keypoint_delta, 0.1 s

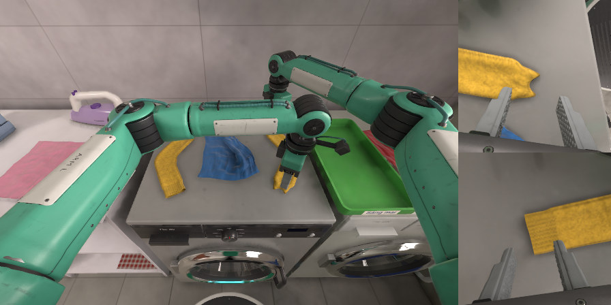R 175 434 633, 1 100 0, 43 0 -90, 43. L 169 431 328, 0 100 -1, -47 -1 -88, 52. Base. Head 0 45. Camera 507, 0 71 70, 100 0 0

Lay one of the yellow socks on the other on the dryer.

R501505500 L500506501 B500500500
